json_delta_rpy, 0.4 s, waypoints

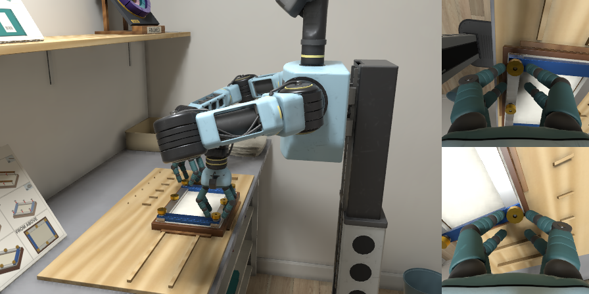R 444 -138 891, 0 -1 -100, 92 -38 0, 32, tips 19 -24 131, 19 24 131, -19 24 131, -19 -23 131. L 293 91 891, 0 0 -100, 100 8 0, 30, tips 19 23 131, 19 -23 131, -19 -23 131, -19 24 131. Base. Camera 56 1143 1403, 20 -94 -29, -98 -21 0

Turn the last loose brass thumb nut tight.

{"right": {"position": {"x": 17.6, "y": 2.3, "z": 0.0}, "rotation": {"roll": 0.2, "pitch": 0.1, "yaw": 57.0}, "grip": 0.22, "thumb": {"thumb_x": 0.0, "thumb_y": 6.0, "thumb_z": 0.0}, "index": {"index_x": 0.0, "index_y": -5.0, "index_z": 0.0}, "middle": {"middle_x": 0.0, "middle_y": -4.0, "middle_z": 0.0}, "ring": {"ring_x": 0.0, "ring_y": 4.0, "ring_z": 0.0}}, "left": {"position": {"x": 14.5, "y": 9.5, "z": 0.0}, "rotation": {"roll": -0.2, "pitch": 0.0, "yaw": 56.8}, "grip": 0.22, "thumb": {"thumb_x": 0.0, "thumb_y": -4.0, "thumb_z": 0.0}, "index": {"index_x": 0.0, "index_y": 4.0, "index_z": 0.0}, "middle": {"middle_x": 0.0, "middle_y": 4.0, "middle_z": 0.0}, "ring": {"ring_x": 0.0, "ring_y": -5.0, "ring_z": 0.0}}, "base": {"forward": 0.0, "left": -0.1, "turn_left": 0.0}}
